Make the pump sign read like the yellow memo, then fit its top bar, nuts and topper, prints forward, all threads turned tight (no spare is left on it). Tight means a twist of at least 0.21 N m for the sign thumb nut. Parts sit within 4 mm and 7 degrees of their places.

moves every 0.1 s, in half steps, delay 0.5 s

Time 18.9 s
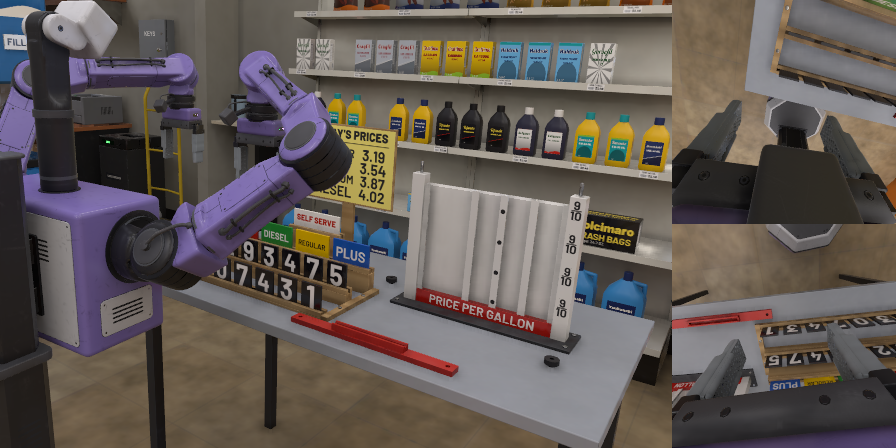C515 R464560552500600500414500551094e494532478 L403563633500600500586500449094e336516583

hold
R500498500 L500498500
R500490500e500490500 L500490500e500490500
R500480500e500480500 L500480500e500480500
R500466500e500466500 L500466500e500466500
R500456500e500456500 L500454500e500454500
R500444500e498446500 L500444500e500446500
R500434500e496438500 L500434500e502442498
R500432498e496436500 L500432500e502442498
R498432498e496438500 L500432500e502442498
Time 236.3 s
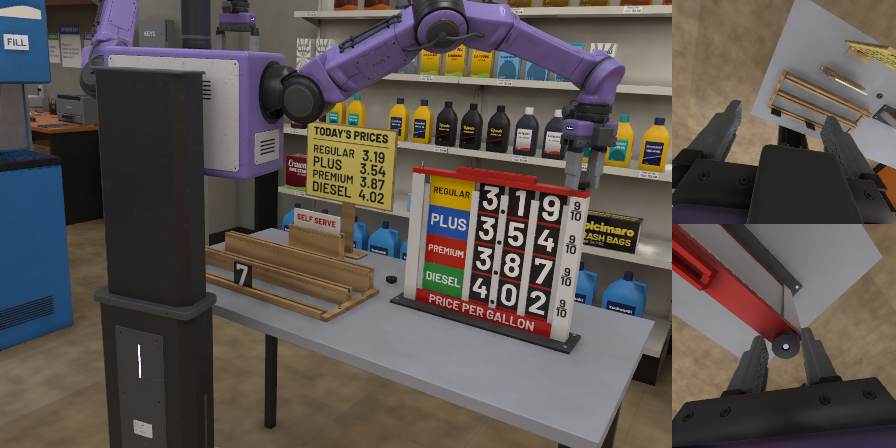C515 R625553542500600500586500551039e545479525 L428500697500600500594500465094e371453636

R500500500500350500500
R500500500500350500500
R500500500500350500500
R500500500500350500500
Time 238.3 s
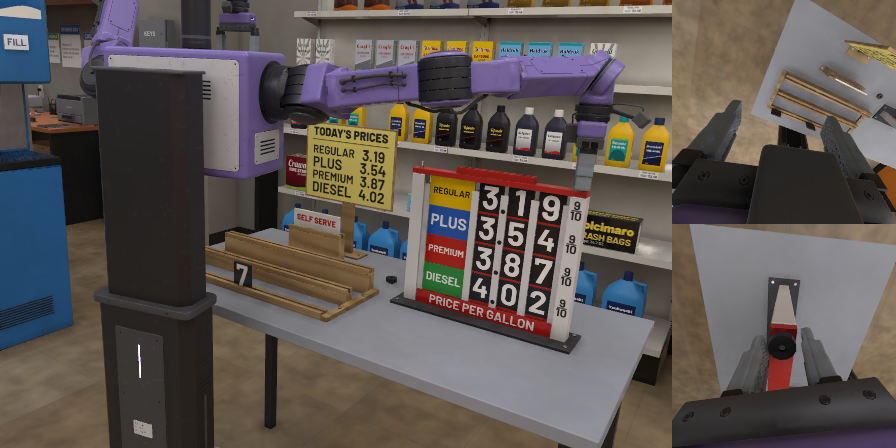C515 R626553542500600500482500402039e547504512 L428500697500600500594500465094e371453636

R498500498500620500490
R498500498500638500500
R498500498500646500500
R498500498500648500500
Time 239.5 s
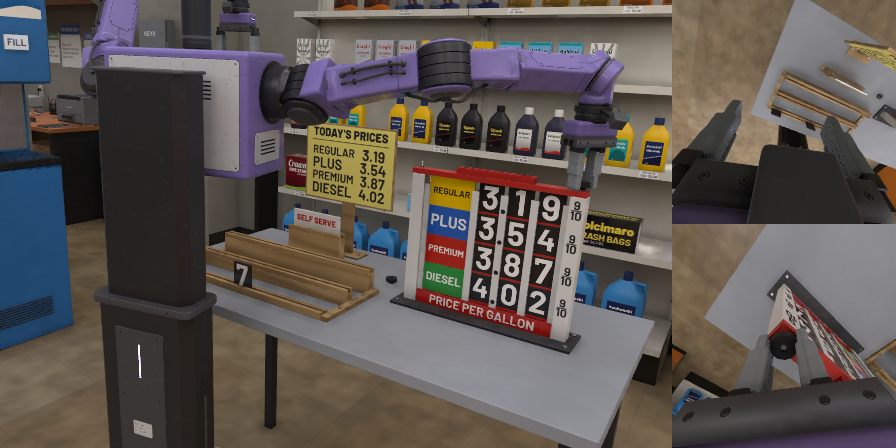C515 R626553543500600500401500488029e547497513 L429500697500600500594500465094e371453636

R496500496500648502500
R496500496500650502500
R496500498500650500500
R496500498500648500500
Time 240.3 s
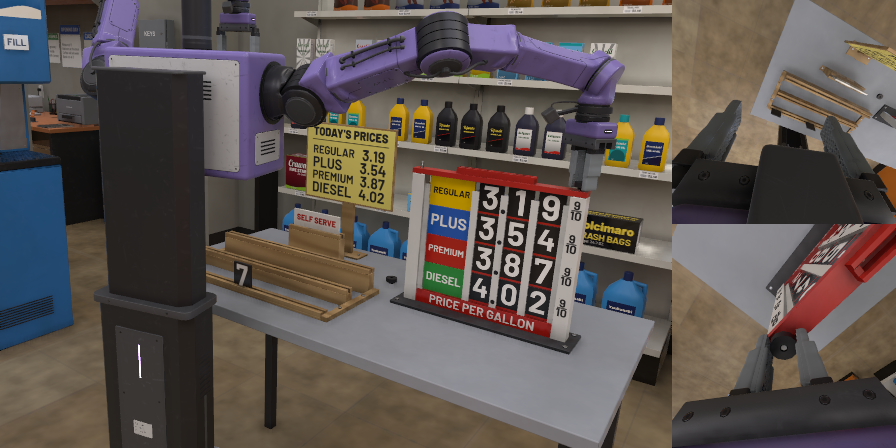C515 R626554542500600500500500600029e546487518 L429500697500600500594500465094e371454636

R496500498500648500500
R496500498500650500500
R498500498500650500500
R498500498500650500500
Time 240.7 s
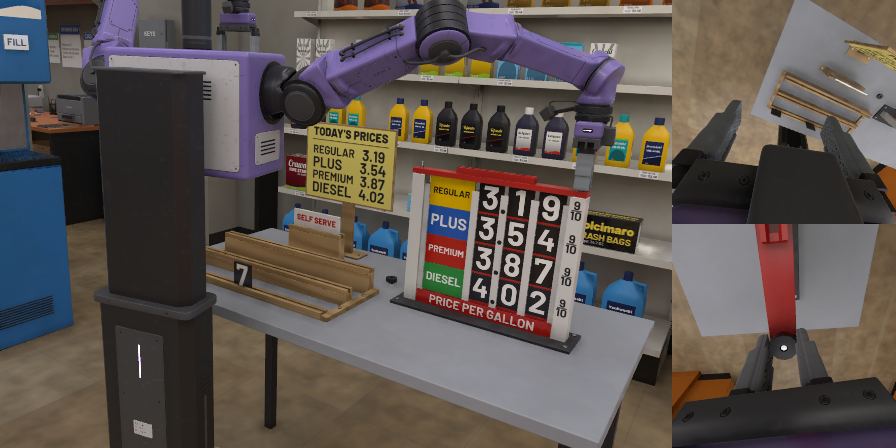C515 R626554542500600500564500577029e546482522 L429500697500600500593500465094e371454636

R498500498500648500500
R498500498500642500500
R498500498500604500500
R498500498500562500500
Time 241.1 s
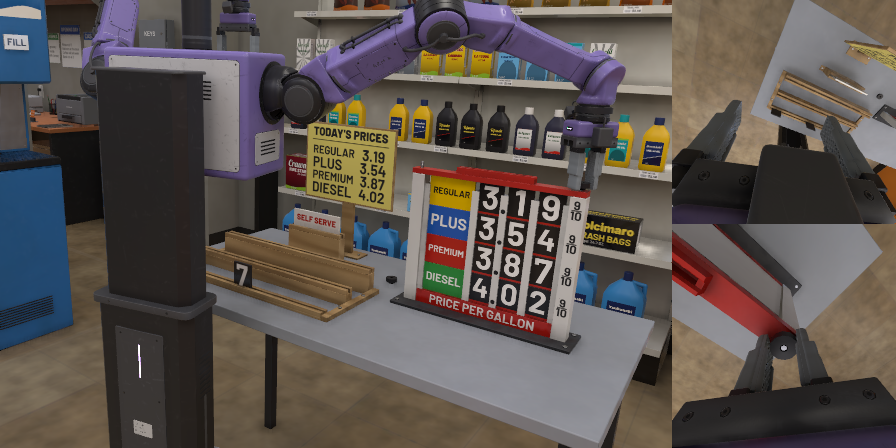C515 R626554542500600500600500508029e546477529 L429500697500600500593500465094e371454636

hold
hold
hold
hold
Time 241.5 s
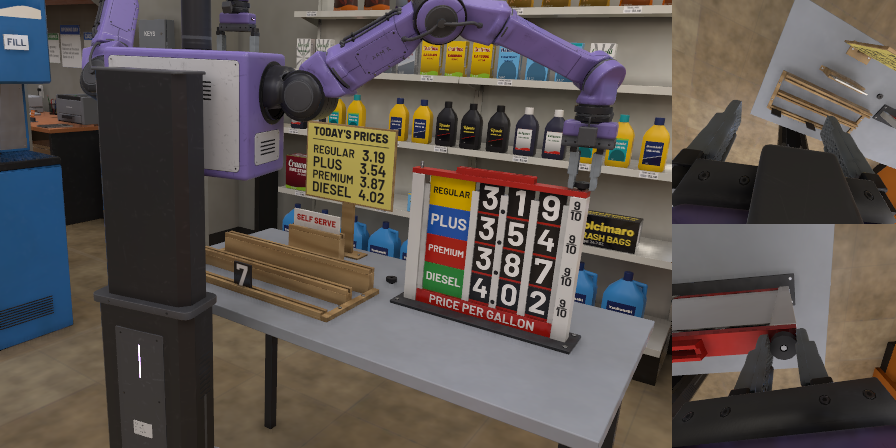C515 R626554542500600500579500439029e546474535 L428500697500600500594500465094e371454636

R498500498500486500510
R498500498500466500500
R498500498500426500500
R500498500500392500500
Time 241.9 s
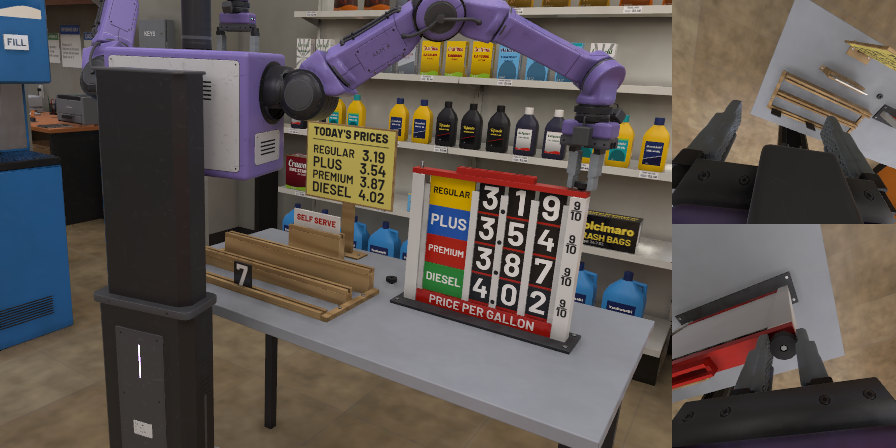C515 R626554542500600500572500430029e546473536 L429500697500600500594500465094e371454636

R500498502500368500500
R500498502500356500500
R500500500500352500500
R500500500500350500500
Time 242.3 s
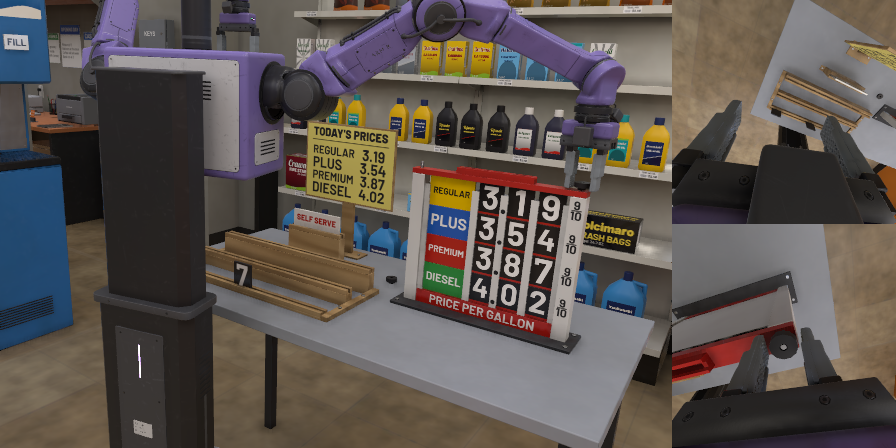C515 R625554542500600500582500442039e545473535 L428500697500600500593500465094e371454636

R500500500500350500500
R500500500500350500500
R500500500500350500500
R500500500500350500500
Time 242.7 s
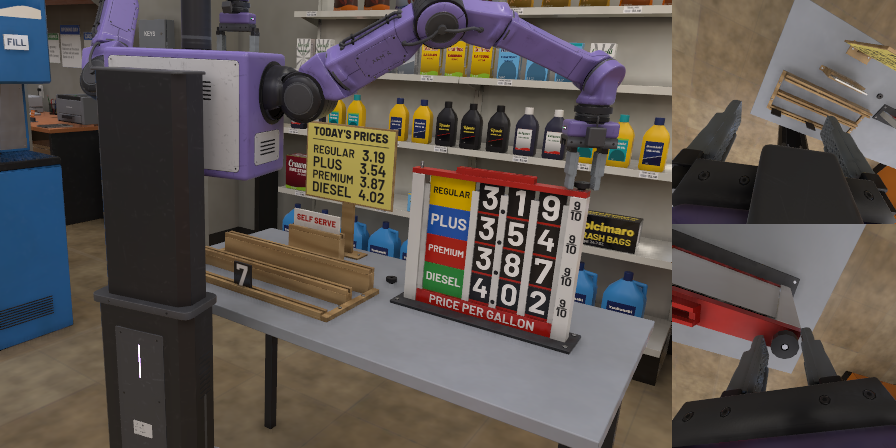C515 R625554542500600500599500512039e545477528 L429500697500600500593500465094e371454636

R500500500500350498500
R500500500500350498500
R498500500500350498500
R498500500498350500500
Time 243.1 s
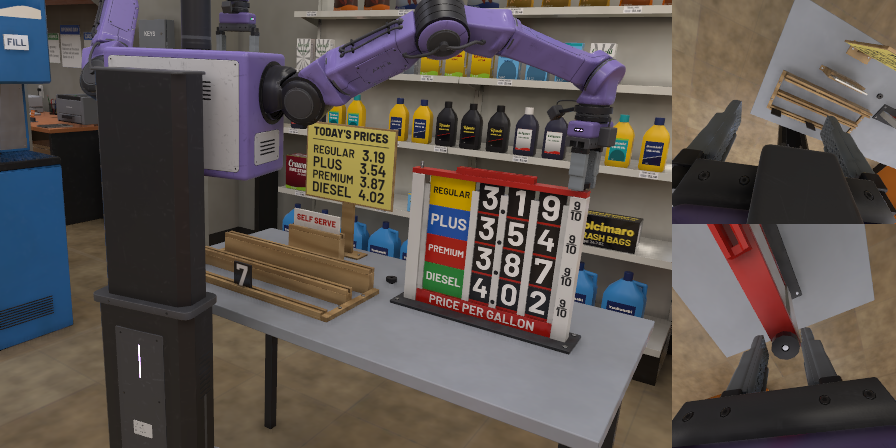C515 R625554542500600500559500581039e546482522 L428500697500600500594500465094e371454636

R500500500498350500500
R500500500498350500500
R500500500500350500500
R500500500500350500500
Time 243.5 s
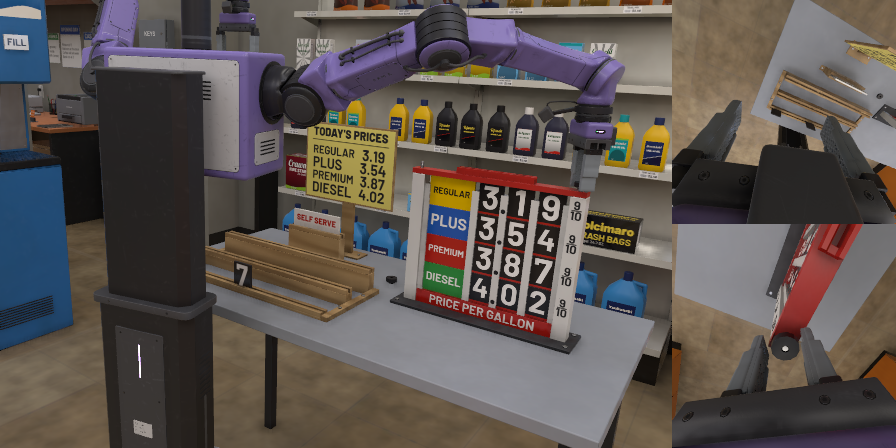C515 R626554542500600501482500598039e546487518 L428500697500600500594500465094e371454636

R500500500500350500500
R500500500500350500500
R500500500500350500500
R498500500500350500500
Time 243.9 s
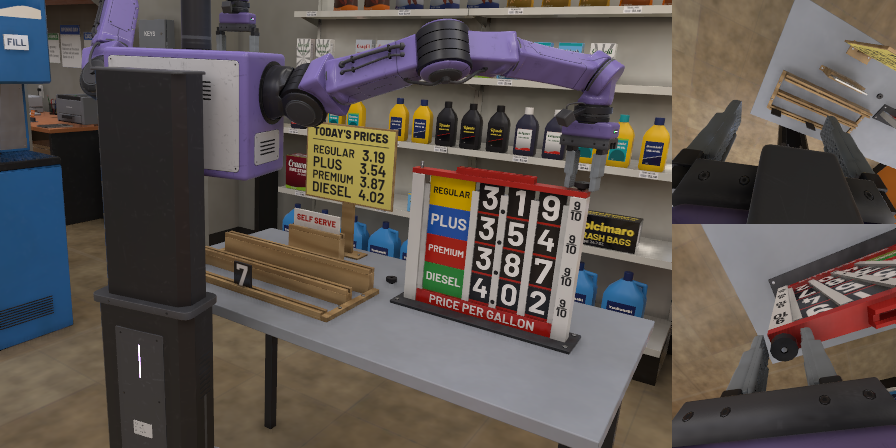C515 R625554542500600500416500554039e546493515 L428500697500600500594500465094e371454636

R500498502500350498500
R500500500500350498500
R500500500500356498500
R498500500500368500500
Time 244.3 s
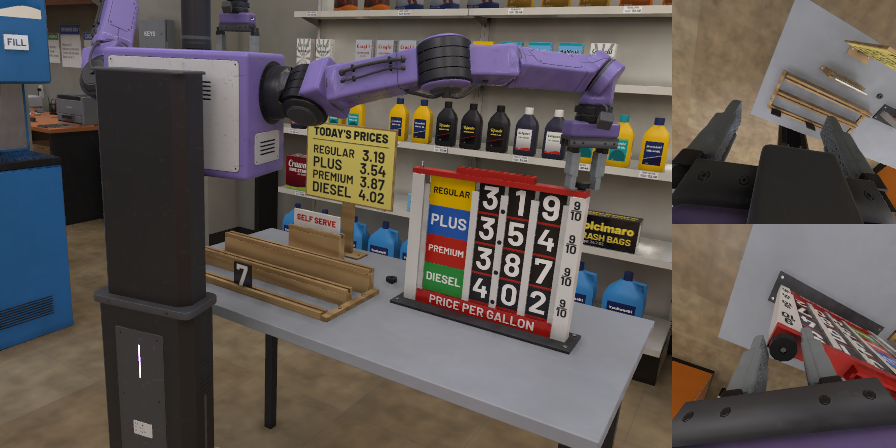C515 R626554542500600500406500466039e547498513 L428500697500600500594500465094e371454636

R498500500500392500500
R500500500500420500482
R500498500500448500500
R500500498498476500500
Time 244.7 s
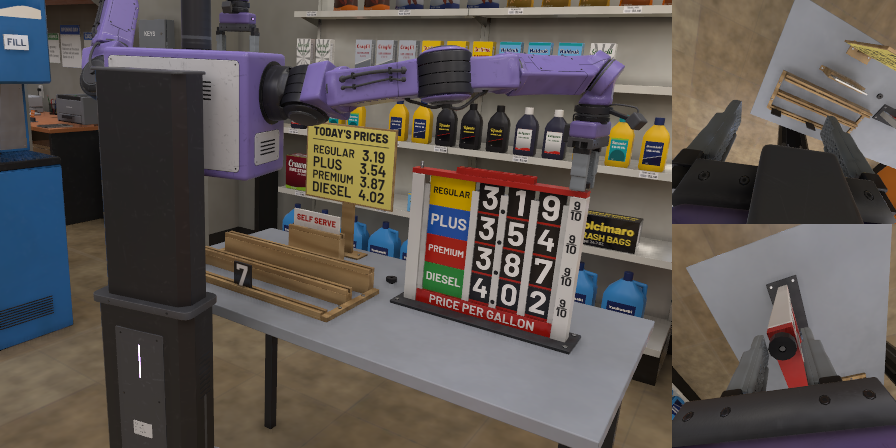C515 R626554542500600500459500409039e547502512 L428500697500600500594500465094e371454636

R500500498498528500500
R500500498498580500500
R500500498498620500490e496476502
R500500498498638500500
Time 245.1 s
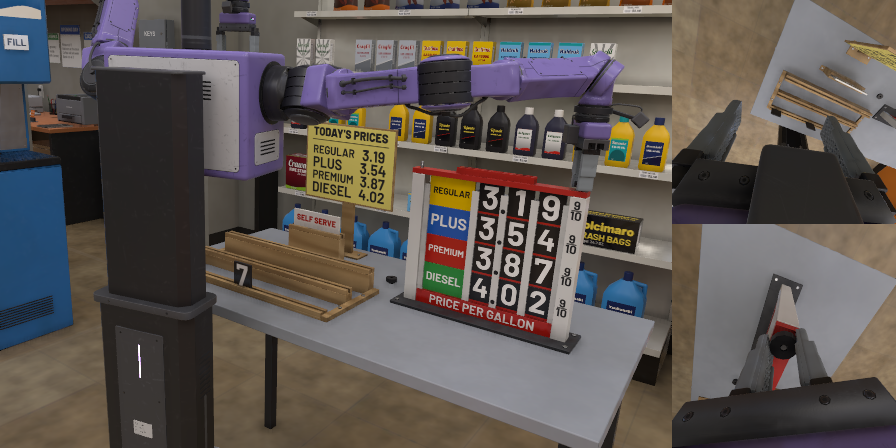C515 R625554542500600501499501400028e547505512 L428500697500600500594500465094e371454636

R500500498498646500500
R500500496500648500500
R500500496500648500500
R500500496500648502500
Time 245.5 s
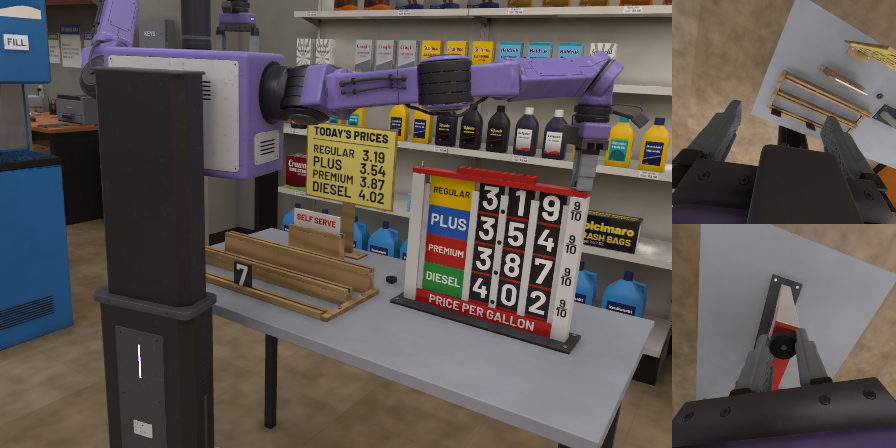C515 R625554543500600501472501404028e547503512 L428500697500600500594500465094e371454636

R498500496500648502500
R498500496500648502500
R498500496500648502500
R498500496500648502500e495464515
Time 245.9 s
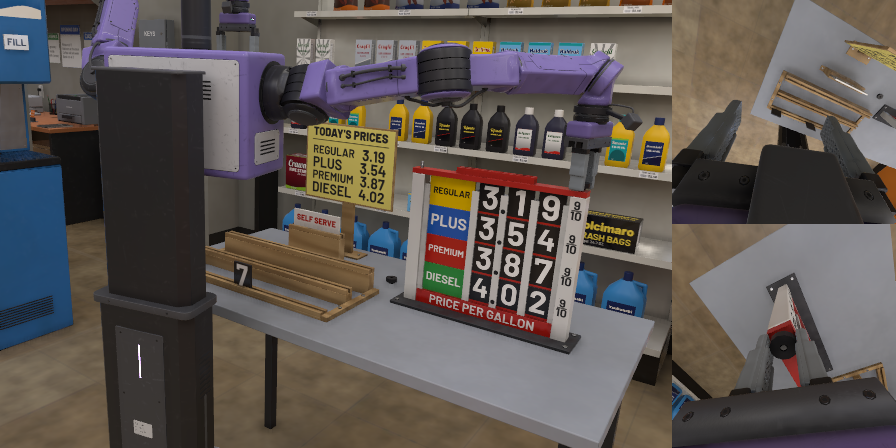C515 R626554543500600500413501451028e547499512 L428500697500600500594500465094e371454636

R496500496500648502500
R496500496500648502500
R496500496500648502500
R496500496500648502500
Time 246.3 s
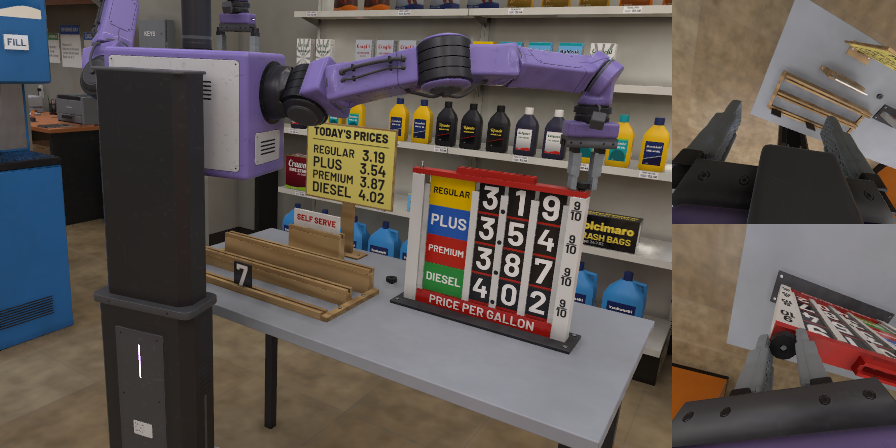C515 R626554543501600500404500528028e547495514 L429500697500600500594500465094e371454636

R496500496502648502500
R496500496502646500500
R496500498502646500500
R496500498500648500500
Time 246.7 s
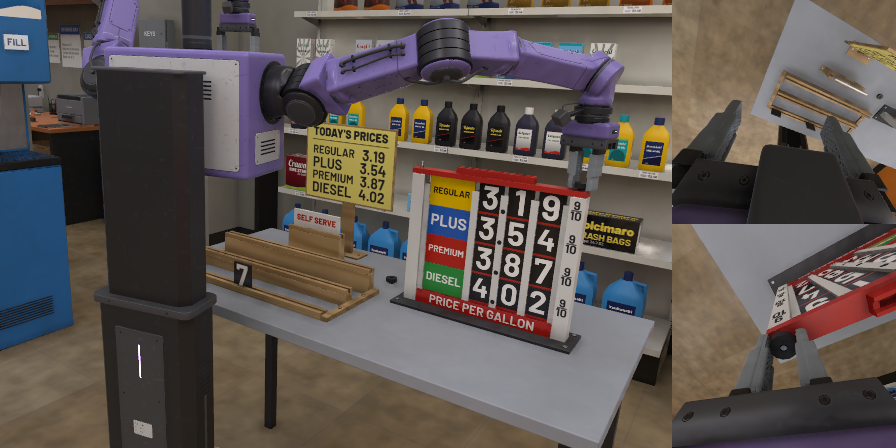C515 R626554543500600500453500588028e546490516 L429500697500600500594500465094e371454636

R496500498500648500500
R496500498500648500500
R496500498500648500500
R496500498500648500500
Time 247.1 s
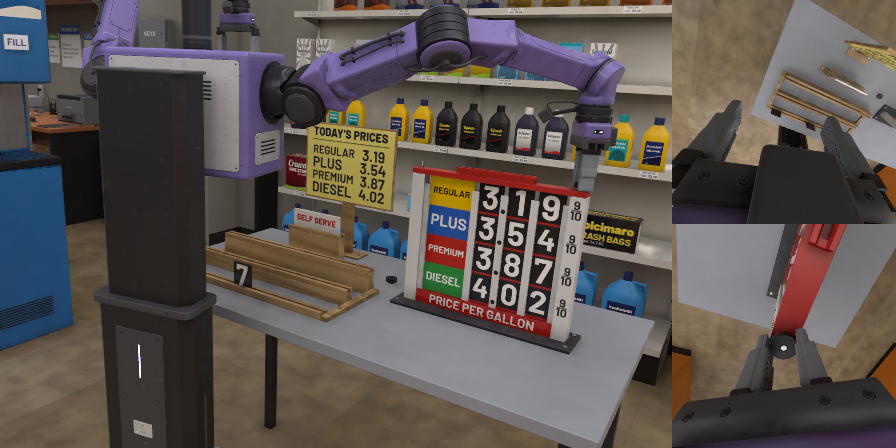C515 R626554542500600500539500592028e546485520 L429500697500600500593500465094e371454636

R496500500500648500500
R496500500500648500500
R498500500500648500500
R498500500500640500500
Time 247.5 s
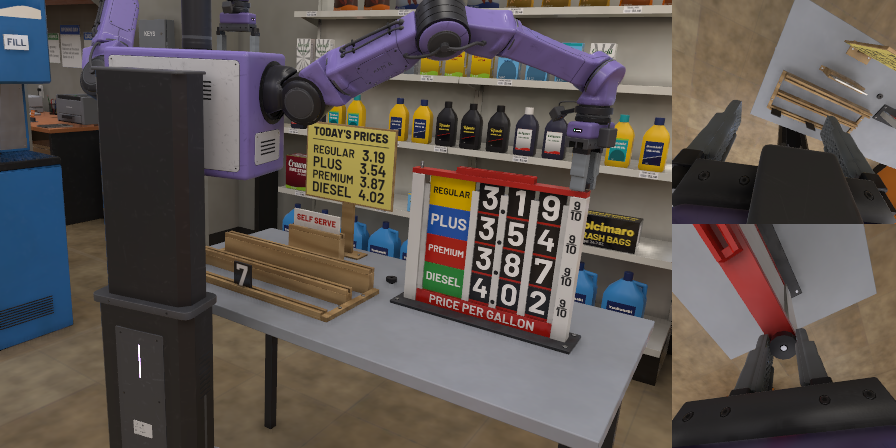C515 R626554542500600500593500537028e546479525 L429500697500600500593500465094e371454636

R498500500500602500500
R498500500500560500500
hold
hold
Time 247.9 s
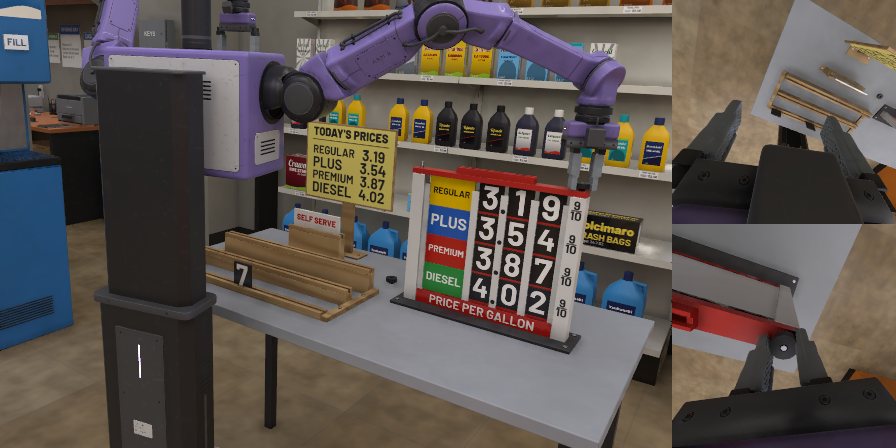C515 R626554542500600500591500459028e546475532 L429500697500600500593500465094e371454636

hold
hold
R500500500500484500511
R500500500500464500500
